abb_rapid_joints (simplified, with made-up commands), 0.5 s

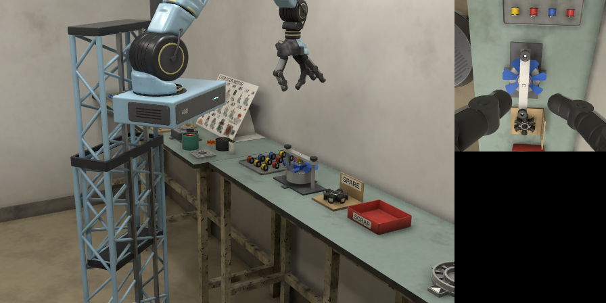R joints -65 32 8 104 -6 44 24, 271 620 379, 0 0 -100, 61 79 0, 37, tips 0 -31 176, 30 124 157, 0 29 178, -30 124 157. Torso joints 715. Base. Camera 969 -1486 793, -40 87 -30, 91 42 -1
MoveAbsJ [-64.9,32.2,8.2,103.8,-6.3,44.2,23.9], v10, fine, tool0;
g_MoveTo 37.0;
Set_thumb [0.0,-31.4,175.9];
Set_index [30.3,124.4,157.1];
Set_middle [0.0,28.8,178.1];
Set_ring [-30.3,124.4,157.1];
Set_torso [714.7];
Set_base [0.0,0.0,0.0];

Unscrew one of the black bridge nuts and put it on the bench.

MoveAbsJ [-64.7,31.6,8.4,103.7,-6.3,44.9,23.8], v150, fine, tool0;
g_MoveTo 37.1;
Set_thumb [0.0,-31.1,176.3];
Set_index [30.3,125.1,156.3];
Set_middle [0.0,29.2,178.2];
Set_ring [-30.3,125.1,156.2];
Set_torso [662.2];
Set_base [0.3,0.0,0.0];
